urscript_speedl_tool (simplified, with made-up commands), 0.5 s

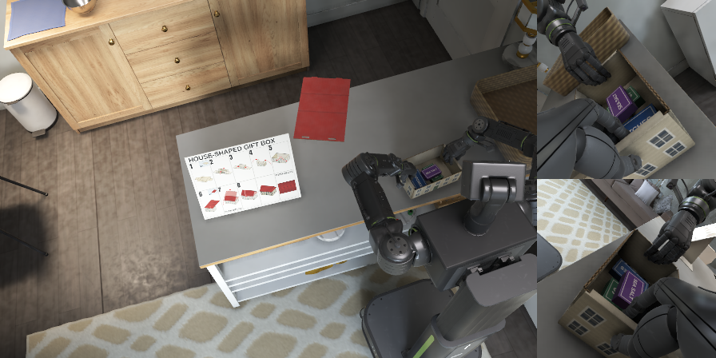R 557 1714 1035, 0 100 0, -95 0 -30, 5, tips 13 30 104, 18 47 106, 4 48 105, -11 50 102, -23 50 92. L 361 1712 960, 0 100 0, -91 0 -42, 5, tips 13 -31 104, 17 -48 105, 3 -49 105, -10 -51 102, -24 -51 92. Base. Camera 2518, -10 86 50, 99 12 0

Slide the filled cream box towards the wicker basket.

right: speedl(in_tool([-0.018, -0.046, 0.001, 0.00, 0.00, -0.04]), a=5)
right: rq_move(255)
right: set_thumb([0.000, 0.000, 0.000])
right: set_index([0.000, 0.000, 0.000])
right: set_middle([0.000, 0.000, 0.000])
right: set_ring([0.001, 0.002, 0.001])
right: set_little([0.002, -0.004, 0.000])
left: speedl(in_tool([-0.002, -0.047, 0.000, 0.00, 0.00, -0.05]), a=5)
left: rq_move(255)
left: set_thumb([0.000, 0.000, 0.000])
left: set_index([0.000, 0.000, 0.000])
left: set_middle([0.000, 0.000, 0.000])
left: set_ring([0.000, 0.000, 0.000])
left: set_little([0.000, 0.000, 0.000])
set_base([0.000, 0.000, 0.000])
